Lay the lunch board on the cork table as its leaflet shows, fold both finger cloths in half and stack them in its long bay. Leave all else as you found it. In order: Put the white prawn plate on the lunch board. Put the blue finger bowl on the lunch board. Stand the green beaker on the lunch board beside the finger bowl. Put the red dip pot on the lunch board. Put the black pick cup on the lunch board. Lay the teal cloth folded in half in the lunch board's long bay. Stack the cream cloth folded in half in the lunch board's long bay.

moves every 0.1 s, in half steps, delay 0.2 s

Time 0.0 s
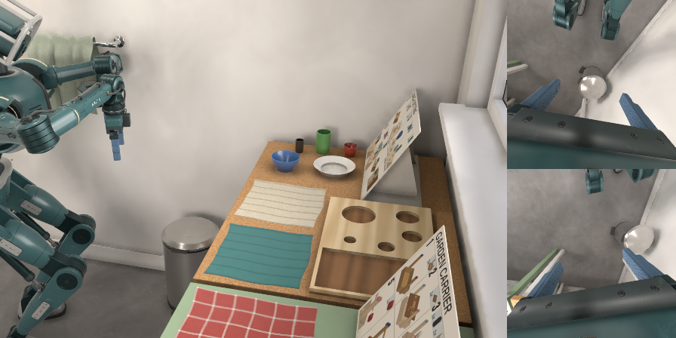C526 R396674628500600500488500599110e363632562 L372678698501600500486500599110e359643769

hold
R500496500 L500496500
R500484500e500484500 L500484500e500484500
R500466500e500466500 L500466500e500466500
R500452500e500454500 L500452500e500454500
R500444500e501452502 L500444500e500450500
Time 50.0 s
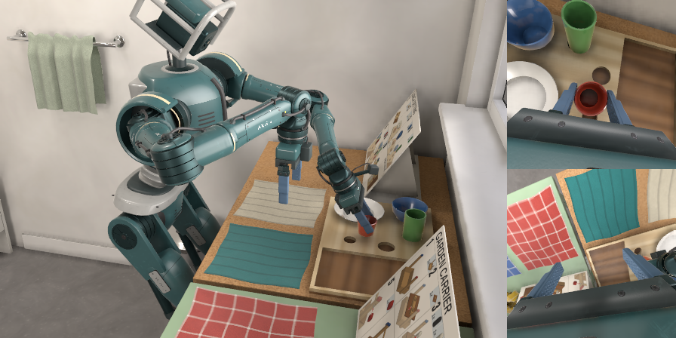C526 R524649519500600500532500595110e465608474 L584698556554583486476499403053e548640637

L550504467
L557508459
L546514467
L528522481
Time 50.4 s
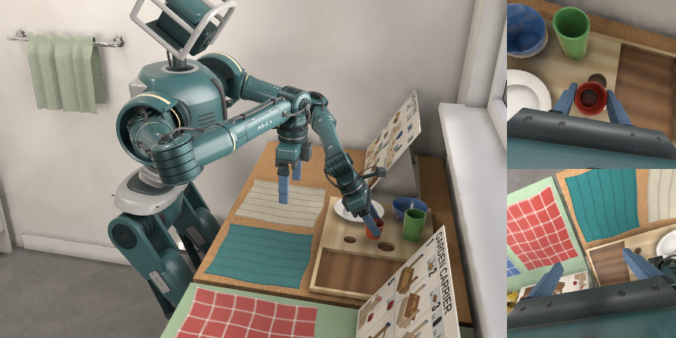C526 R524649519500600500532500595110e465608474 L590698552554583486476500403053e547640632

L513524491
L505524497
L500522500
L498520501
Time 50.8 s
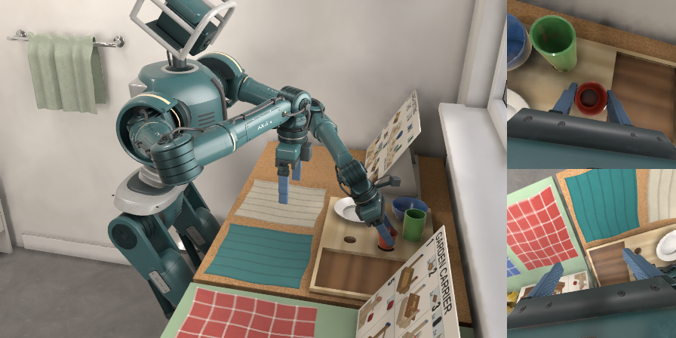C526 R524649519500600500532500595110e465608474 L597702547554583486476500403053e544642624

L500512500
L500506500
hold
hold
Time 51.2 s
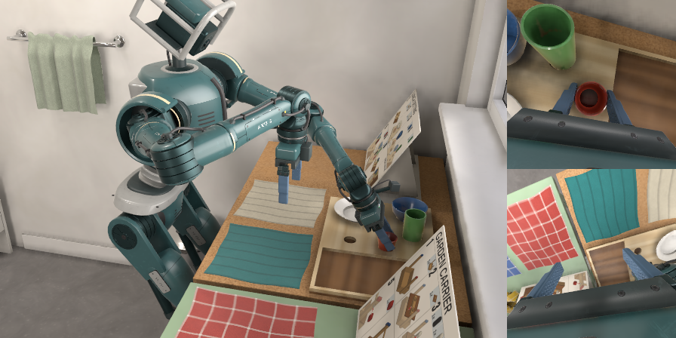C526 R524649520500600500532500595110e465608474 L597705547555583486476500403053e543644624

L500506500501500502518
hold
hold
hold
hold
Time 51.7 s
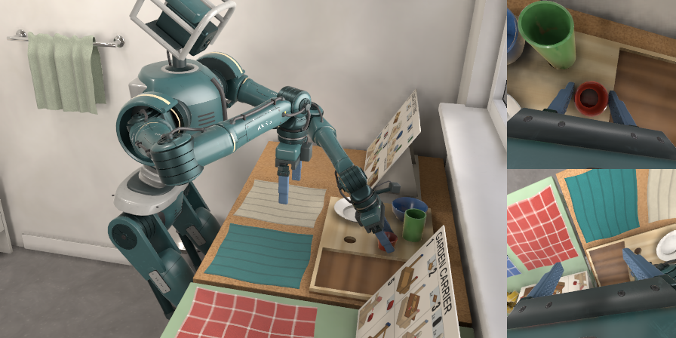C526 R524650519500600500532500595110e465608474 L597706547554583486476500403067e543644623

hold
L498490501
L494470501
L485454515500500500488
L478448539
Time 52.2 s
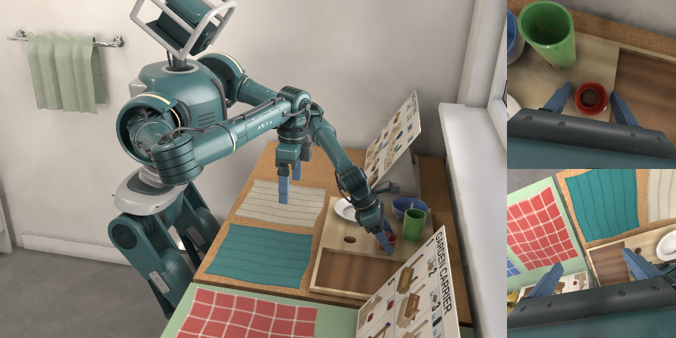C526 R524649519500600500532500595110e465608474 L597706547554583486476500403071e543644624

L473458569
L472478592501500502500e528478600
L472496605
L472502610502500504500
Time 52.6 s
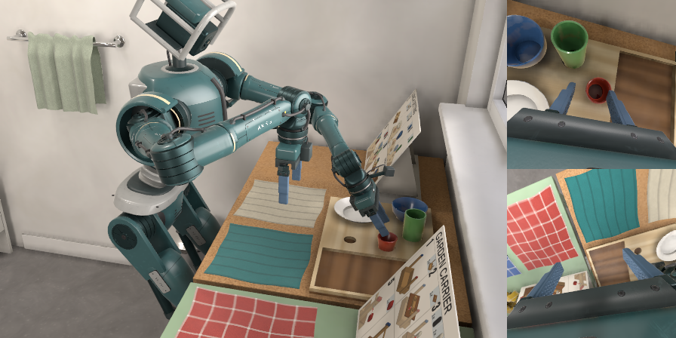C526 R524649519500600500532500595110e465608474 L593696554554583486475500403059e548639634

L470502611
L471502608502498504500
L471502608
L469502609502500504500
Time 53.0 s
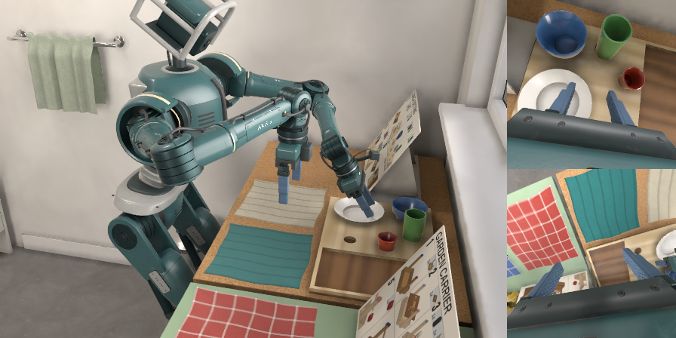C526 R524649519500600500532500595110e465608474 L587695576553583486475500403059e551637657

L469502609e471486608
L470502611500500504500e463482605
L472500610
L471500608
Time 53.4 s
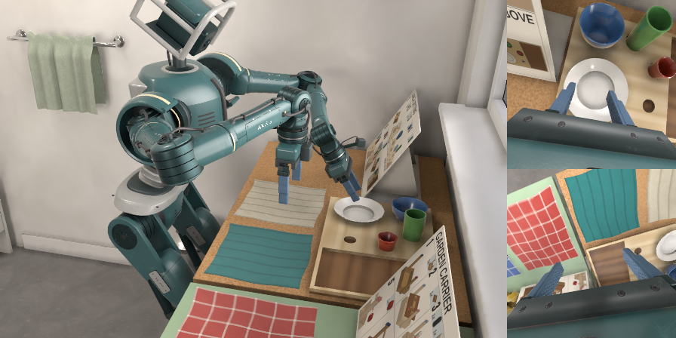C526 R524649519500600500532500595110e465608474 L581695598552584486475500403059e547635679

L470500606501500502500
L470500606502500504500
L471500608
L470502606
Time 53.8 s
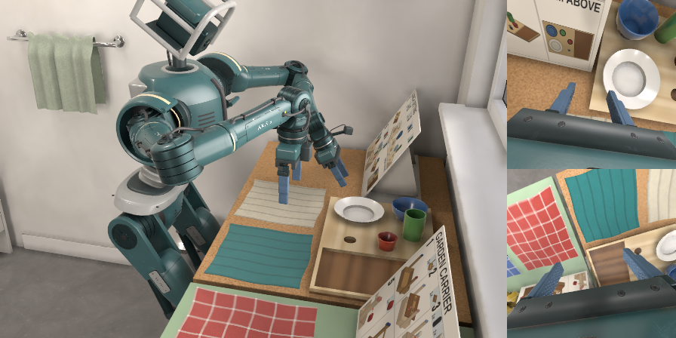C526 R524649519500600500532500595110e465608474 L575695621551585486475499403059e535632700

L470500606501500502500
L470500606
L470500606502500504500
L472500605500498504500
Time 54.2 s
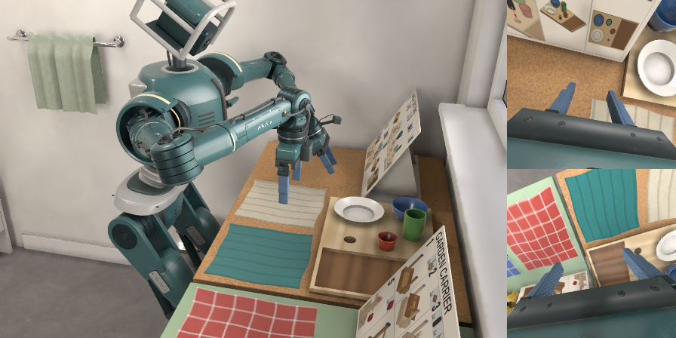C526 R524649519500600500532500595110e465608474 L569695643550586487475500403059e517629718

L472498605
L472500605501500502500e390476527
L470500606e389478518
L472498605501500502500e400476508
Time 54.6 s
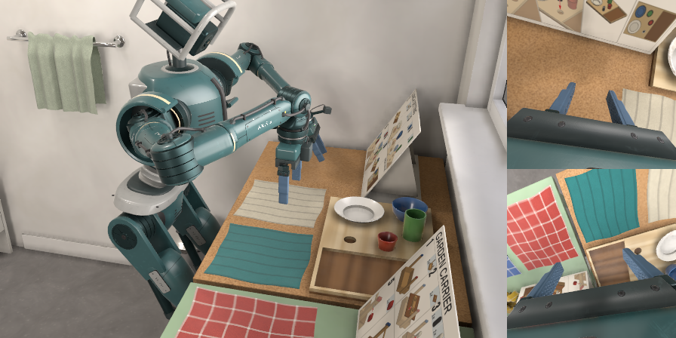C526 R524649519500600500532500595110e465608474 L563694665548587487476499403059e494623729

L470500606499500503500e411472499
L471500608e422472494
L471498604501500502500e430474492
L474498600e447480490
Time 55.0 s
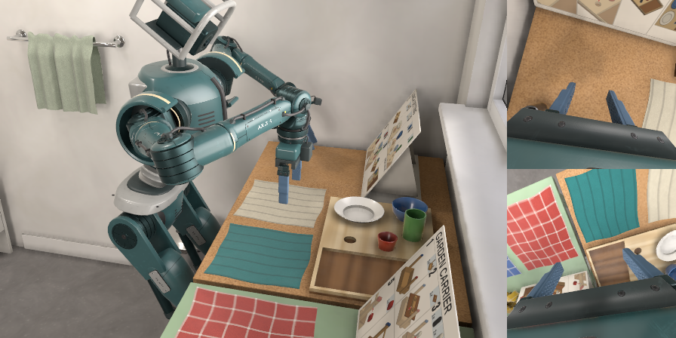C526 R524649519500600500532500595110e465608474 L557694687547587488476499403059e472618731

L477500585501500502500
L482500564
L489500540
hold
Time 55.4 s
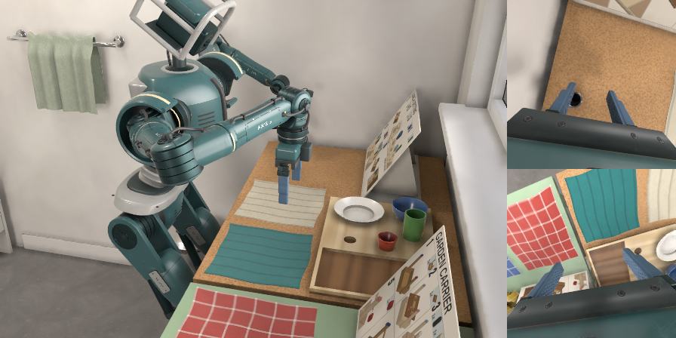C526 R524649519500600500532500595110e465608474 L551694708546588488476500403059e460613729

hold
hold
L500500500
L500502500
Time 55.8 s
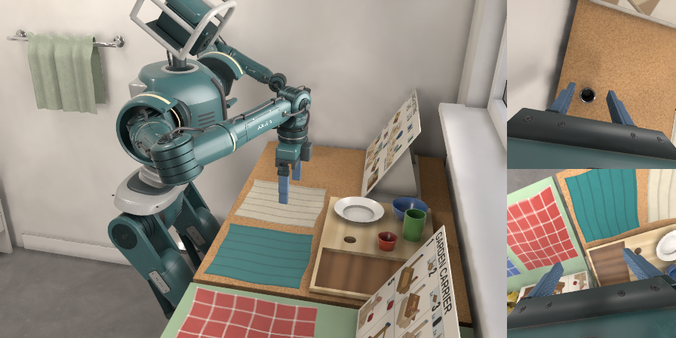C526 R524649519500600500532500595110e465608474 L550694713546588488476500403059e458613729

L499514503
L498530505
L498540505
L499542503
L500536500
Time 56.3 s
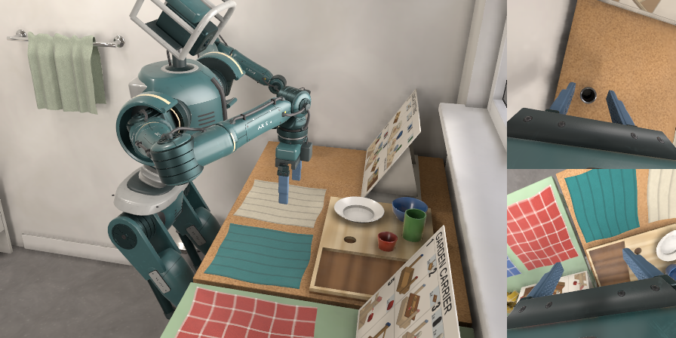C526 R524649519500600500532500595110e465608474 L550697713546588488476500403059e459613729

L500530500
L501518502
L500506500
hold
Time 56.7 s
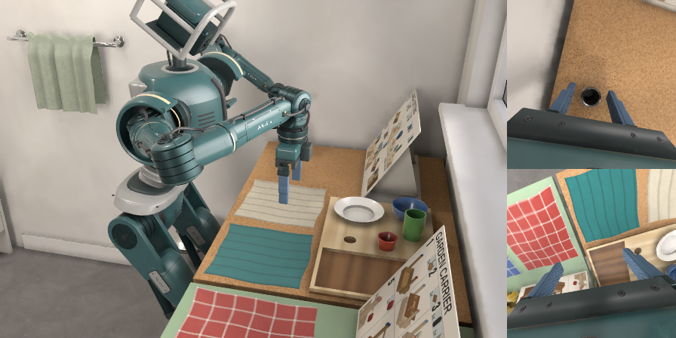C526 R524649519500600500532500595110e465608474 L550705714546588488476500403059e463614730

hold
L500500500500500500460
L500500500500500500460
L500500500500500500460
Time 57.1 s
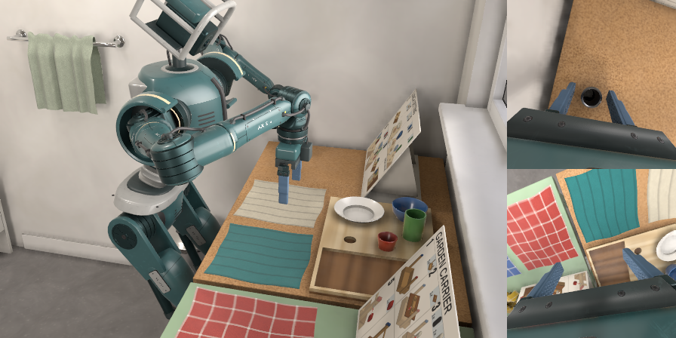C526 R524649519500600500532500595110e465608474 L550706714546588488476500403057e464614730

L500500500500500500460
L500500500500500500466
hold
L500496500e497508499
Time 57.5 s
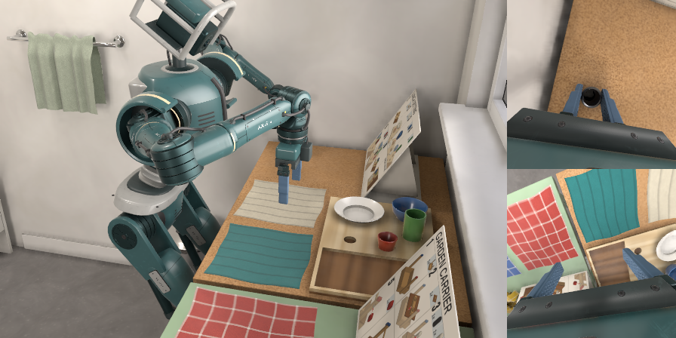C526 R524649519500600500532500595110e465608474 L550706714546588488476500403033e464614730

L501480497
L502462487500502500500
L508460455500508500500
L514468423500512500500
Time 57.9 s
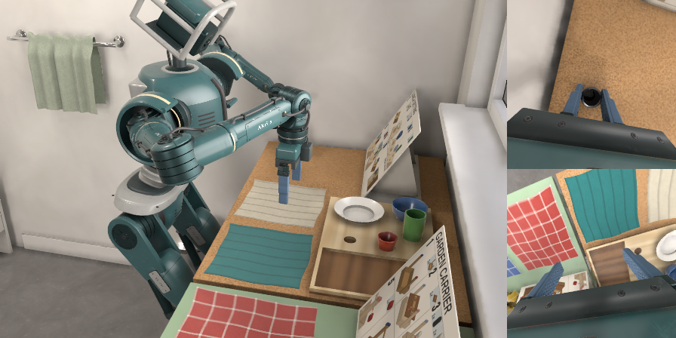C526 R524649519500600500532500595110e465608474 L550703713546588488476500403033e462615730

L518482398500516500500e531512506
L519490390500516500500
L519492386500516500500
L519492386500516500500
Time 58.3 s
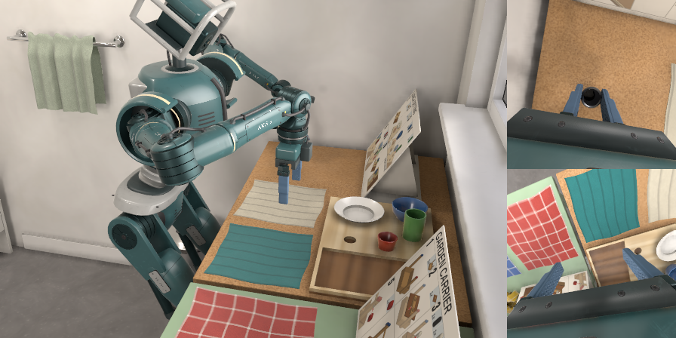C526 R524649519500600500532500595110e465608474 L553697697545588484467500406033e465615730

L519492386498518501500
L519492386498518501500
L517490387500518500500
L515488388500518500500
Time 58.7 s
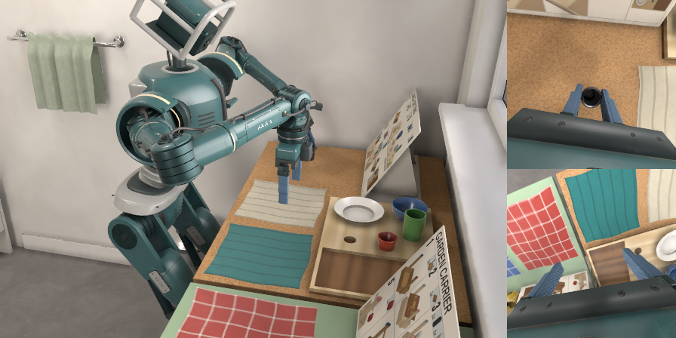C526 R524649519500600500532500595110e465608474 L556696673542588479456499410033e479619731

L515484386499518498500
L513482387499516498500
L511478388500516500500
L507472390500516500500e601512447
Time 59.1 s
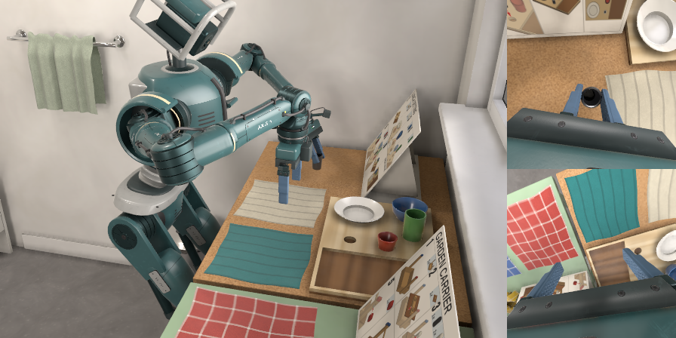C526 R524649519500600500532500595110e465608474 L559693649539588474445500416033e499624727

L503466390500516500500
L502462393500516500500
L500462394500516500500
L499464392500516500500
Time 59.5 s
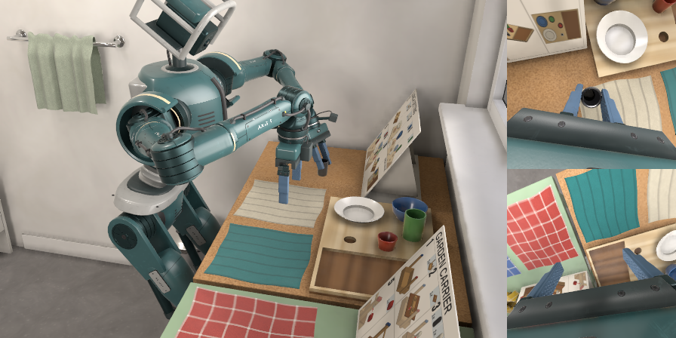C526 R524649519500600500532500595110e465608474 L561687626536588470436500423033e520627716

L502478388500516500500e578498407
L508494387497518499500e568498405
L514512389497518499500
L517524391500516500500
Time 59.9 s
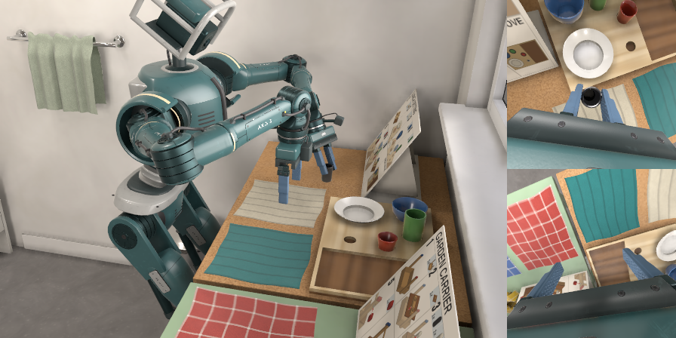C526 R524649519500600500532500595110e465608474 L561681603532588466427500431033e537628699

L521532394500516500500
L523540398499516498500
L525546406497514499500
L523548415497514499500
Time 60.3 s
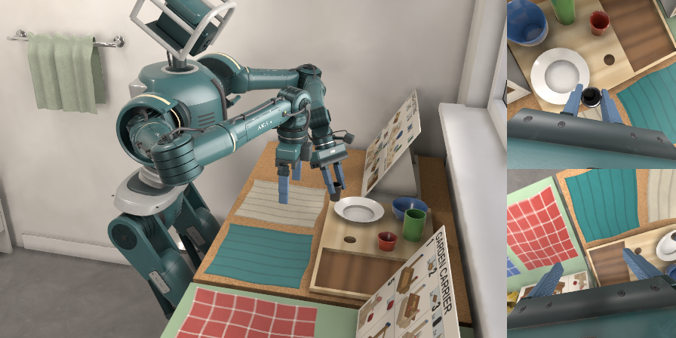C526 R524649519500600500532500595110e465608474 L565686581527588462420500441033e548630678

L519540433499510498500
L514530454499508498500
L508516477
hold
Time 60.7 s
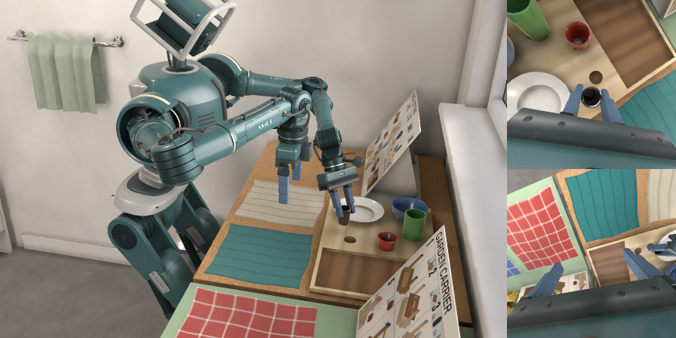C526 R524649519500600500532500595110e465608474 L569695564525588460415500447033e550636661

L500500500500500500500
hold
L501500497
L505502484
L509506466e501498463
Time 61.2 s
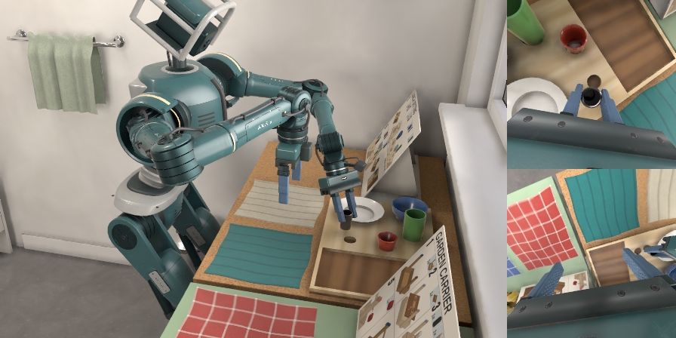C526 R524649519500600500532500595110e465608474 L569696562524588459414500449033e550637659

L511514460
L510522468500500500500
L505526484
L502524495
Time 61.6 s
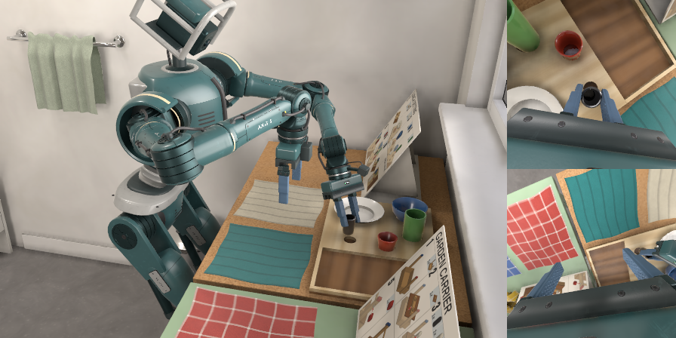C526 R524649519500600500532500595110e465608474 L571697556524588459414500449033e550638652

L500522500
L500522500
hold
hold
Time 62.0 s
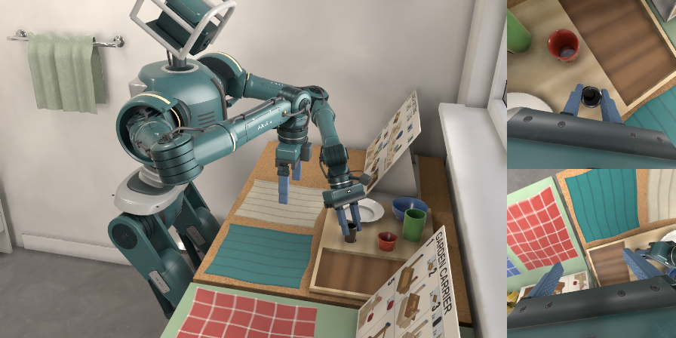C526 R524649519500600500532500595110e465608474 L572703554524588459414500449033e550640650

hold
L498508501501500502518
hold
L500506500
hold
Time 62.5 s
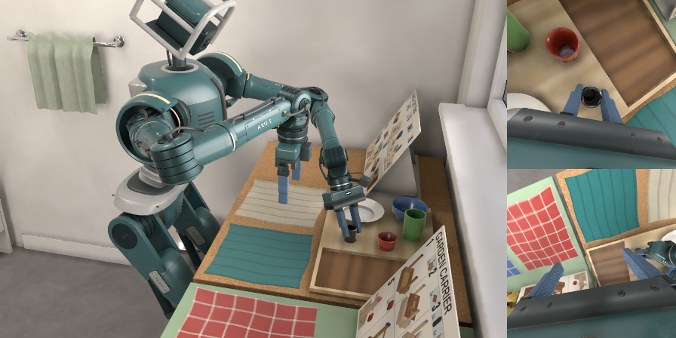C526 R524649519500600500532500595110e465608474 L572704554524588459414500449035e550641650

L500498500
hold
R498504501500504500460 L499492503
R494512501501510502460 L497480504
R488524499503520501460 L492470506500502500492
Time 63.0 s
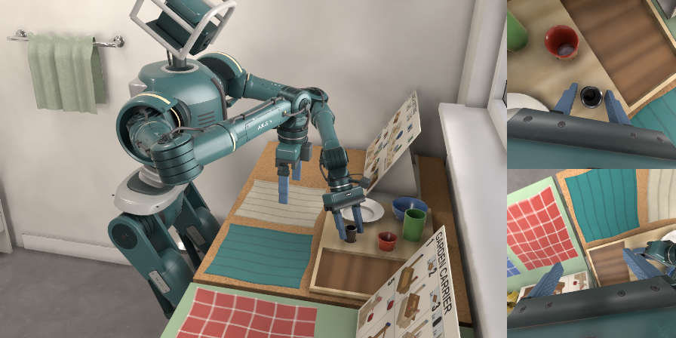C526 R524649519500600500532500595110e465608474 L572705554524588459414499449051e550641649

R484532499505528502460 L487466509502504499500
R480538501505534502460 L477466512504508500500
R479542502505538504463 L466466513505512502500
R478546500506538503500 L454474515505516502500
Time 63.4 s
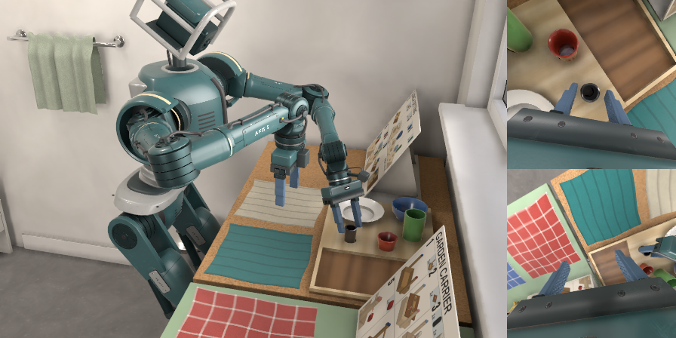C526 R522654519499600502544499590079e463610472 L570699556523588459414500450051e550639652

R479544500505538502500 L448492516507520501500
R479542500505538502500 L441504517508524503500
R479542502506538503500 L440506516508526503500e501492506
R479544502506538503500 L440506516510526502500e502490504
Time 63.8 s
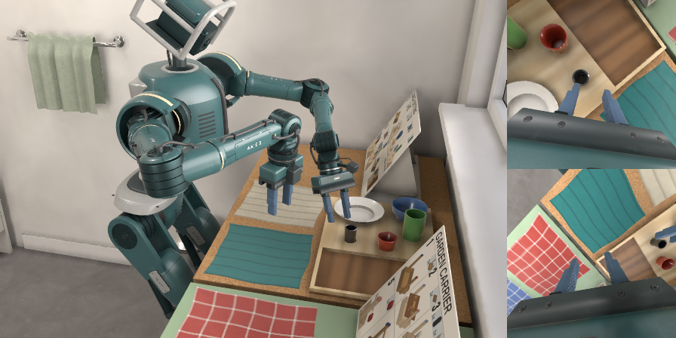C526 R517663519498600506567497574043e459614470 L561694559519590461409501460043e551636655

R480542501504538503500 L440506516510524502500e501494497
R480542501504538503500 L439506517510524502500e501496502
R480542501506538503500 L441506517508524503500e501494502
R479544500506538503500 L441506517508524503500
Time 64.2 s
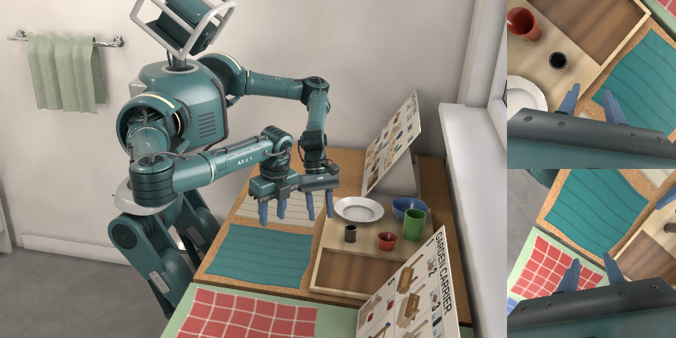C526 R513672520498599510585496553042e454618469 L549696562511593464403502477043e551634655

R479544500505538502500 L441506517510524502500
R480542501505538502500 L440504516510526502500
R480542501506538503500 L440504516508524503500
R480542501506538503500 L441506517508524503500
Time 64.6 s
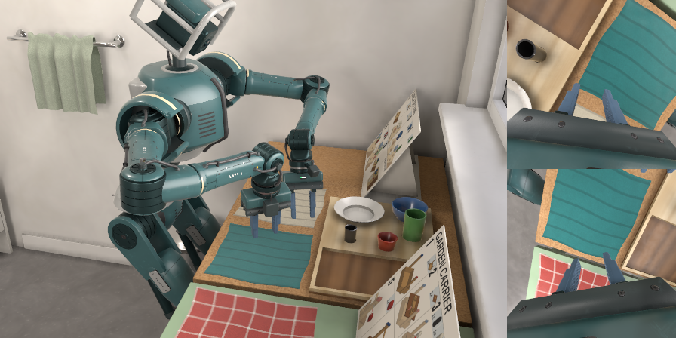C526 R509681520500599514596496527042e448621468 L536697566504595469400503494043e551633655

R480542501505538502500 L443506516510524502500
R479542500504538503500 L448504514507522501500
R482540500505536504500e480504497 L455504513507518501500
R485534501505530502500 L463504511505514502500
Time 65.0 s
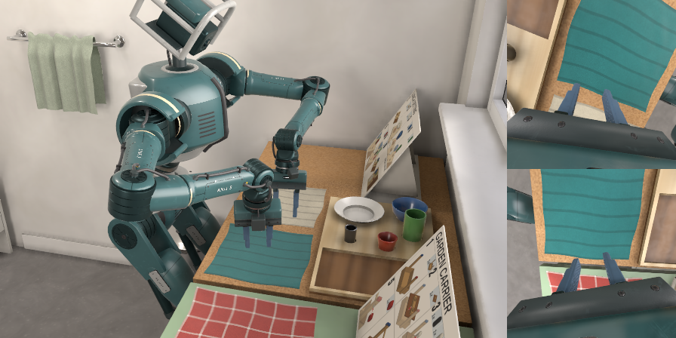C526 R505690520503598518600497500042e443625467 L524698569498597475401501512043e551633652

R489524501503524501500 L471502509505512502500
R491516500503514501500 L481502508503508501500
L490502503
R500502500500502500500
